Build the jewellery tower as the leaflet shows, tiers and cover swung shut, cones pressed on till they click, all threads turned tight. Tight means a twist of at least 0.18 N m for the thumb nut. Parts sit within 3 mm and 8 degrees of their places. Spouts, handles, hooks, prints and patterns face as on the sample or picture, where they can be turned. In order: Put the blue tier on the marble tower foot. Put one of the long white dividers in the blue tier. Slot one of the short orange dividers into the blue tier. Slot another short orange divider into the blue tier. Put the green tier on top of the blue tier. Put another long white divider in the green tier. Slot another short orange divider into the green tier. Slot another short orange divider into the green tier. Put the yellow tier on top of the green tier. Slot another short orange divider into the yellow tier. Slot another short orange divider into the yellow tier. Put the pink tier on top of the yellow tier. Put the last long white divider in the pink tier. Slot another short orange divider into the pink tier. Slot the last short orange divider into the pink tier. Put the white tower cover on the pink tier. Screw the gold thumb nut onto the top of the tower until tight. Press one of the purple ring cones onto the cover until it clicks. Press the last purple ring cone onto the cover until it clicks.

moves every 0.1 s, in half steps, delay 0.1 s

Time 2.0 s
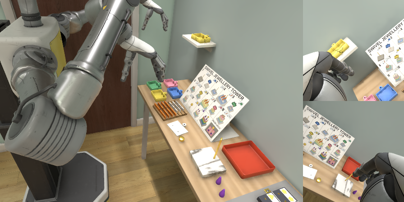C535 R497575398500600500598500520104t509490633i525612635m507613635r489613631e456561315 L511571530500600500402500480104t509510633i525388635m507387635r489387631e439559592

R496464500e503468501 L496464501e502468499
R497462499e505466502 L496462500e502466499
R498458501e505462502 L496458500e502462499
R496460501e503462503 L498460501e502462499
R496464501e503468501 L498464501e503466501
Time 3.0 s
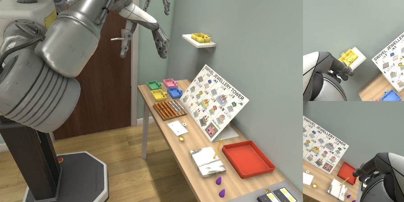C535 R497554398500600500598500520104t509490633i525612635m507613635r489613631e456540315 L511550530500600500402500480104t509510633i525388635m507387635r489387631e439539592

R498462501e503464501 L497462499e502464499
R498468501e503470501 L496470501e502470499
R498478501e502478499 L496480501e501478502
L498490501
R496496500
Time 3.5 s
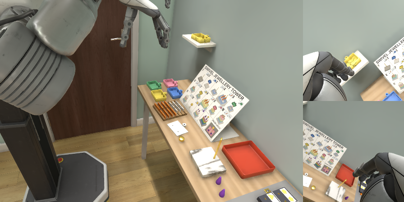C535 R497546398500600500598500520104t509490633i525612635m507613635r489613631e456530315 L511543530500600500402500480104t509510633i525388635m507387635r489387631e439530592

hold
L496496501
hold
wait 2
L499504498500502500500
L503516497498504501500
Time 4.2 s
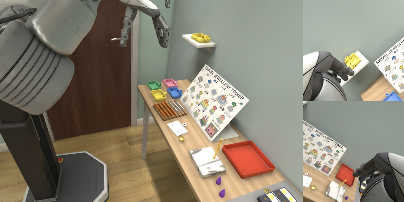C535 R497546398500600500598500520104t509490633i525612635m507613635r489613631e455530315 L511543530500600500402500480104t509510633i525388635m507387635r489387631e439529592

L504528494498506501500e508530499
L507538491496508501500e512544497
L508548488496510501500e510548498
L508558488494512502500e508560499
Re505504502 L507568486494516502500e506570498
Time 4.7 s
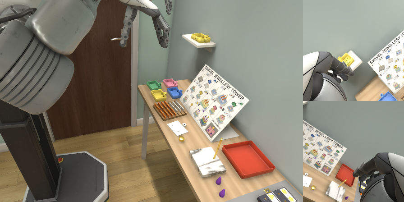C535 R497546398500600500598500520104t509490633i525612635m507613635r489613631e455530315 L513551528498600498401498486104t509510633i525388635m507387635r489387631e441537592

L508578482492516501500e504580494
L505586481491516499500e496590495
L501594480489516500500e492600490
L496600478489518500500e486606486
L491602478487518499500e474614484
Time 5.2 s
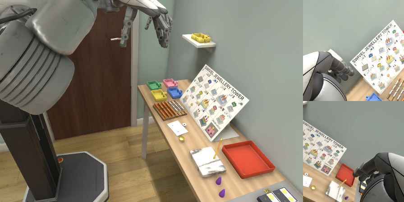C535 R497546398500600500598500520104t509490633i525612635m507613635r489613631e455530315 L515573522496600491400496501104t509510633i525388635m507387635r489387631e440559591

L487608477486516497500e462620481
L480610478485514495500e450624477
L473608481484512493500e437624471
L465608484484508491500e424624466
L460608486484506491500e410620458
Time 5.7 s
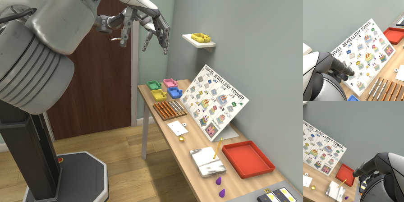C535 R497546398500600500598500520104t509490633i525612635m507613635r489613631e455530315 L512602516497598479401500516104t509510633i525388635m507387635r489387631e428590586

L453606491486502491500e399612452
L447602495487500490500e388604446
L441598502489496489500e381594438
L434596507494492490500e371582431
L428590514496490491500e367568426
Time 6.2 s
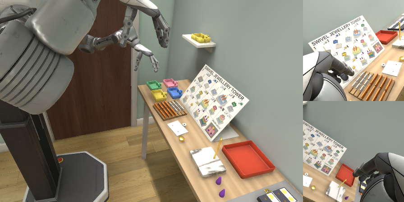C535 R497546398500600500598500520104t509490633i525612635m507613635r489613631e455530315 L500630513505594466402511517104t509510633i525388635m507387635r489387631e400620573

L423586518498488490500e364552423
L416582522503484492500e362538419
L412576528506482493500e365524416
L407570531509484496500e371510414
L403564532513484499500e379498412
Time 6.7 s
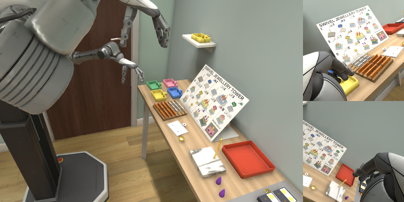C535 R497546398500600500598500520104t509490633i525612635m507613635r489613631e456530315 L479653519517593468402520504104t509510633i525388635m507387635r489387631e362632552

L400558535515482500500e385488412
L400550535516484502500e393478415
L399542534519486503500e403472418
L400536531519486505500e415466422
L404532530517488506500e425464426
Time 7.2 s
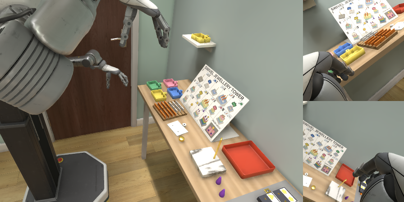C535 R497546398500600500598500520104t509490633i525612635m507613635r489613631e456530315 L453667529521596483402520493104t509510633i525388635m507387635r489387631e331628529

L410524527518490508500e437462433
L417518524516492509500e446464440
L426514521514492507500
L438510518514494507500
L446506515511496506500
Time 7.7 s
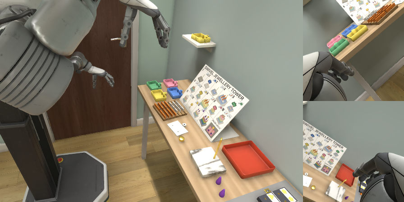C535 R497546398500600500598500520104t509490633i525612635m507613635r489613631e456530315 L430674536516599500402516486104t509510633i525388635m507387635r489387631e314618513

L457504511509496505500e479478468
L471502507506498504500e489486472
L484502504e494494485
Le499498496
hold
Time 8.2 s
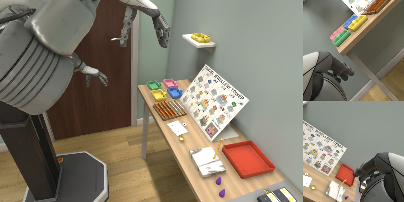C535 R497546398500600500598500520104t509490633i525612635m507613635r489613631e456530315 L420675539512599508402513485104t509510633i525388635m507387635r489387631e309612506

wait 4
L496498501
hold
hold
L497500503
B505499503
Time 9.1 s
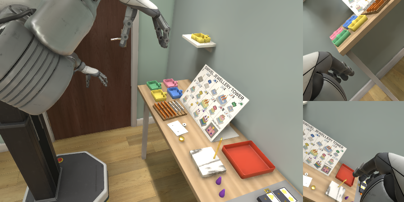C535 R497546398500600500598500520104t509490633i525612635m507613635r489613631e456530315 L420675539512599507402513485104t509510633i525388635m507387635r489387631e309612506

B517498512
B532496522
B544494529
B549493532
B546494531
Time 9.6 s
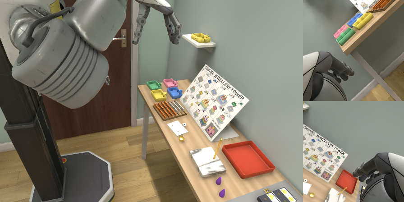C535 R510546405500600500597499525104t509490633i525612635m507613635r489613631e475530321 L426675542512599508403513480104t509510633i525388635m507387635r489387631e318612503

B535496525
B520498514
hold
hold
hold
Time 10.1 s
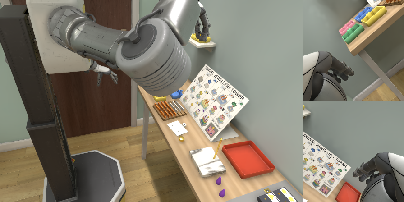C535 R531546418499600500595501532104t509490633i525612635m507613635r489613631e500530329 L436675548510599509405512473104t509510633i525388635m507387635r489387631e329611500

hold
L510502503
hold
R497498503
hold
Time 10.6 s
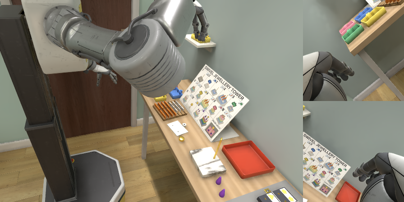C535 R530547417500600500595500532104t509490633i525612635m507613635r489613631e500530330 L436675547510599509405512473104t509510633i525388635m507387635r489387631e330612500

hold
hold
hold
R498500505503500501500
R492502512507502506500
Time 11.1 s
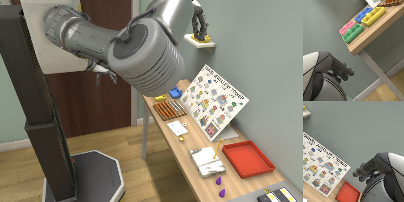C535 R530546417500600500595500532104t509490633i525612635m507613635r489613631e500530330 L435675547511599509405513473104t509510633i525388635m507387635r489387631e330612500

R486506519510504509500e505506502
R480508525514506514500e506504504
R477508533518508519500e509506505
R472510539522510523500e509508505
R468512543524514529500e510512504
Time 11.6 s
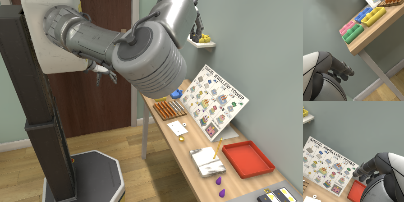C535 R526548423490599511596507529104t509490633i525612635m507613635r489613631e501532331 L435675547511599509405513473104t509510633i525388635m507387635r489387631e330612500

R464510549529516534500e512512508
R459508553531520539500e514518509
R453504555531522546500e515518511
R449500557530526555500e516518513
R446496560529530562500e518518512
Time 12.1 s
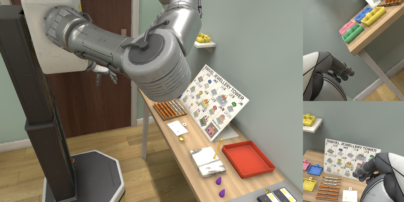C535 R515551437463584539593532518104t509490633i525612635m507613635r489613631e505535333 L436675547511599509405513473104t509510633i525388635m507387635r489387631e330612500

R448490559527534569500e519524514
R448484559524536577500e521526520
R450480559518540583500e523526519
R456474556513542592500e519524520
R461472552505542599500e521524520
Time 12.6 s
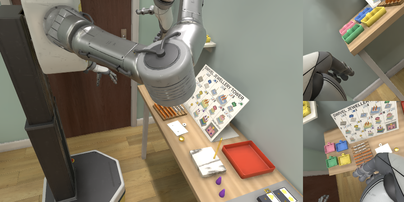C535 R501546453440538571558581505104t509490633i525612635m507613635r489613631e511541338 L436675547511599509405513473104t509510633i525388635m507387635r489387631e330612500

R468472549498542604500
R474472549490542610500
R481476549481542615500
R490478549472540619500
R497482551465536624500
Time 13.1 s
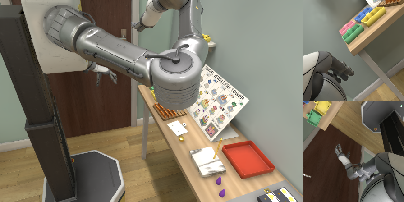C535 R495537468463491592464593494104t509490633i525612635m507613635r489613631e516548344 L436675547511599509405513473104t509510633i525388635m507387635r489387631e330612500

R505486556461534630500
R518490562458536633500
R536496574458540637500
R554504586460546637500
R570512590467550623500
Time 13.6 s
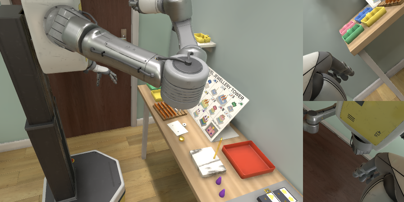C535 R501535484503508600400497503104t509490633i525612635m506613635r489613631e522554353 L436675547511599509405513473104t509510633i525388635m507387635r489387631e330612500

R580520587473552605500
R579528580476552591500
R573536576478552584500
R561548573476550581500e526512565
R545558570473548579500e527504573
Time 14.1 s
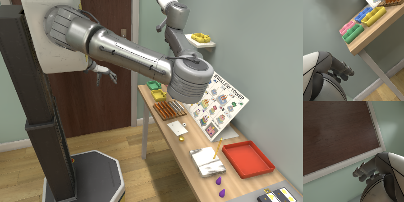C535 R522543506519546586456426550104t509490633i525612635m506613635r489613631e529559367 L436675547511599509405513473104t509510633i525388635m507387635r489387631e330612500

R529568568472546576500e527496578
R513578564470544570500e525490585
R500584554466544565500e522486584
R487588544463544558500e520480587
R480588530464544549500e514478585
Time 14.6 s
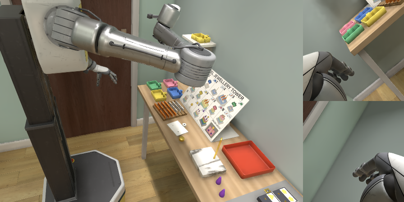C535 R529564523506577563533439572104t509490633i525612635m506613635r489613631e536558388 L436675547511599509405513473104t509510633i525388635m507387635r489387631e329612500

R474586517462542539500e510474584
R474578504461540531500e507474577
R474572493461540522500e504476574
R477562485465538514500e501474566
R479552480466534507500e498470565
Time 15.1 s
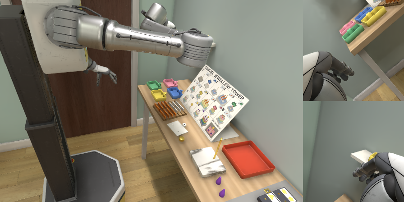C535 R523588526493594534575482564104t509490633i525612635m506613635r489613631e538552408 L435675548511599509405513473104t509510633i525388635m507387635r489387631e329612500

R481544475469532504500e496474560
R483536474472528500500e495480552
R488526475475524497500e494480545
R490520476479520496500e494484539
R493514477483516494500e495488530
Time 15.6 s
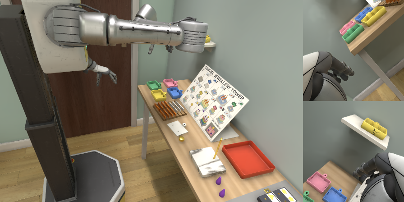C535 R519600519496599510591500542104t509490633i525612635m506613635r489613631e538547423 L435675548511599509405513473104t509510633i525388635m507387635r489387631e329612500

R495508483487512494500e495488526
R495506487492508497500e497490519
R497502493495504498500e499494507
R498500494
hold
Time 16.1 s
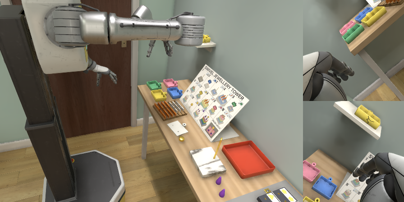C535 R518603515500600500595500532104t509490633i525612635m506613635r489613631e537544428 L435675548511599509405513473104t509510633i525388635m507387635r489387631e329612500

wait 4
R497496497
hold
hold
hold
R509518501
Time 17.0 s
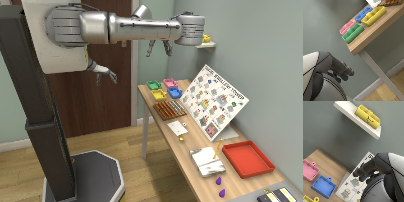C535 R518602514500600500595500532104t509490633i525612635m506613635r489613631e537544428 L435675548511599509405513473104t509510633i525388635m507387635r489387631e329612500

R521542504
R536568509
R545586515e496548500
R549594515e494550500
R551596514e492552501
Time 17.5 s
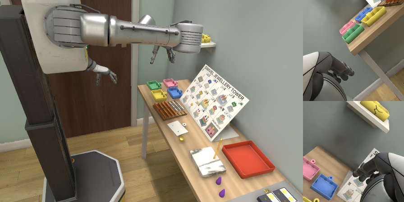C535 R525616517499600499595501532104t509490633i525612635m506613635r489613631e536552428 L435675548511599509405513473104t509510633i525388635m507387635r489387631e329612500

R551598514
R552596516
R552598516
R551598514e482554514
R551596514e480552519
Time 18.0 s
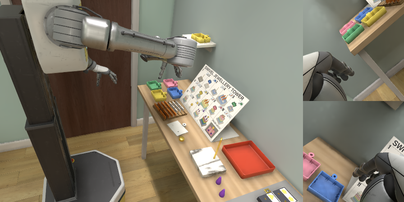C535 R539642522499600499595501532104t509490633i525612635m506613635r489613631e533567429 L435675548511599509405513473104t509510633i525388635m507387635r489387631e329612500

R549590515e476552520
R537572513e478544520
R524550507e482532514
R514526503e488522509
R506510500501500497500e495508504
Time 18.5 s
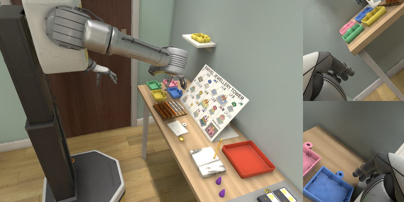C535 R550663525499600499595501532104t509490633i525612635m506613635r489613631e527578434 L435675548511599509405513473104t509510633i525388635m507387635r489387631e329612500

hold
hold
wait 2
Rr500491501
Rr499460495
Ri501500500r500434467
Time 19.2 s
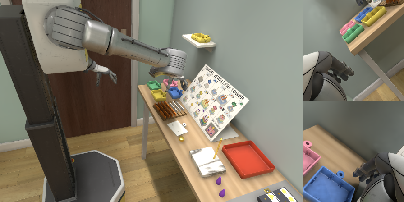C535 R551665526500600500595500532104t509490633i525612635m506613635r489611632e527579435 L435675548511599509405513473104t509510633i525388635m507387635r489387631e329612500

Rr500444446
Rr502472451
Rr501494474
Rr501498491
Rr500500494
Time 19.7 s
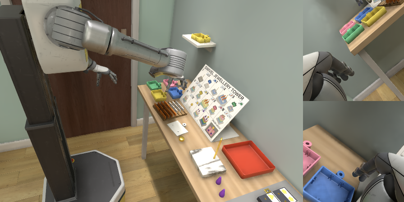C535 R551665526500600500595500532104t509490633i526612635m506613635r489543577e527579435 L435675548511599509405513473104t509510633i525388635m507387635r489387631e329612500

Rt501505501i500496501m500496500r500501496
Rt501507501i500495501m500495500
Ri500495500m500495500
Ri500496500m500495500
Rt500503500i500499500m500497500
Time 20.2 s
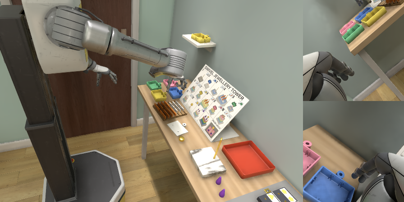C535 R551665526500600500595500532095t510496634i526607636m506608635r489543571e527579435 L435675548511599509405513473104t509510633i525388635m507387635r489387631e329612500

Rt500516501i499493501m500492500r500501497
Rt500499500i500501500m500499500r500501500
Rt500508500i500495500m500495500r500500499
R504504500t499492499i500503499m500503500r500499502
R517514504i500501499
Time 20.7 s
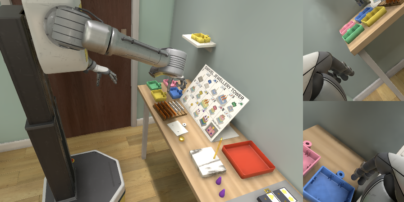C535 R551665526500600500595500532084t511502635i525603636m506602635r489544570e527579435 L435675548511599509405513473104t509510633i525388635m507387635r489387631e329612500

R521526504r500500501
R517536504
R509540501502500499500
R502536499
R497526499
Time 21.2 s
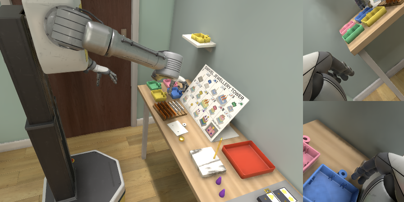C535 R555673527500600499595500532090t510498634i525604635m506604635r489543571e523585438 L435675548511599509405513473104t509510633i525388635m507387635r489387631e329612500

hold
R499500498
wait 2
Rt500502500i500495500m500496500
Rt501503500i500494500m500495500
Ri500494500m500495500
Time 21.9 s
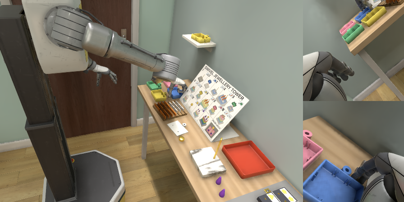C535 R555676527500600500595500532089t510498634i525603635m506604635r489543571e522587438 L435675548511599509405513473104t509510633i525388635m507387635r489387631e329612500

Rt501503500i500494500m500495500
Rt501503500i500494500m500495500
Rt501503500i500499500m500495500
Rt501503500m500495500
Rt501503500m501495500
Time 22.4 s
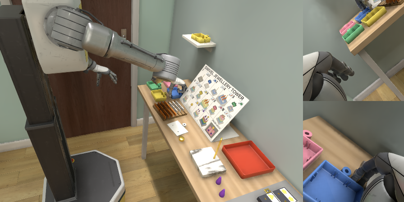C535 R555676527500600500595500532075t511503634i525595635m506595635r489543571e522587438 L435675548511599509405513473104t509510633i525388635m507387635r489387631e329612500

Rt501504500m501495500
Rt500502500i500497500m500499500
Rt500511500i500493500m500495499r500500498
Rt501519499i500489500m499491498r500500497
R499486498t501522499i499490500m500489498r500500497e505486502
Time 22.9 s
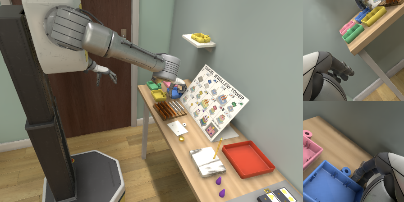C535 R555676527500600500595500532070t511506634i525593635m507593635r489544570e522587438 L435675548511599509405513473104t509510633i525388635m507387635r489387631e329612500

R499464498t501523498i499488500m500487498r500500497e516472496
R494440491t501523498r500500497e526462483
R481424480t501523498r500500497e533456470
R469428459t501523498r500500497e535458452
R455454430500502500500t501523498r500501497e530474430
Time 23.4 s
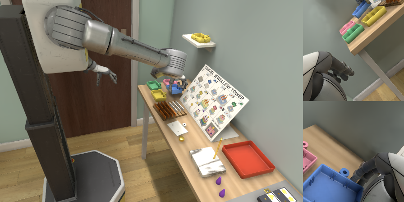C535 R553664525501600500595499532069t511507634i525592636m507592635r489544566e527580435 L435675548511599509405513473104t509510633i525388635m507387635r489387631e329612500

R456472406t501523498r500501497e526484414
R470480391t501523498r500501497e524484402
R485480386t501523498r500501498e520480393
R491480385499502503500t501523498r500501498e514478393
R494478386t501523498r500502499e507474394
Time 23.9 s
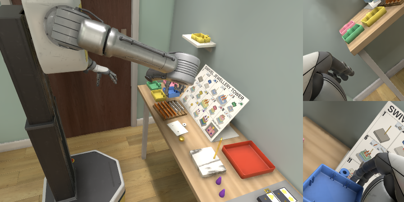C535 R545657499501600501595499531069t511507634i525592636m507592635r489545561e533574411 L435675547511599509405513473104t509510633i525388635m507387635r489387631e329612500

R495478386501502502500t501523498e502470392
R497480385t501523498e495470390
R499480384t501523498e488468393
R502478385t501523498m499487498e481464393
R500478386498502501500t501523498e474462392
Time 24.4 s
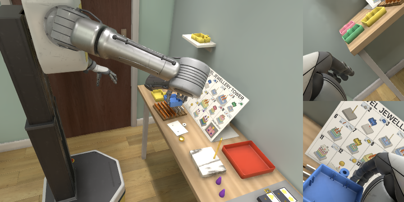C535 R544651469501600501595499530069t511507634i525592636m507592635r489547560e533567383 L435675547511599509405513473104t509510633i525388635m507387635r489387631e329612500

R500480386t501523498e467460395
R501478390500502500500t502523498e460458400
R501478390t502523498i500489499e453452398
R501478388501502502500t502523498e444452404
R501478390t501523498e440446410
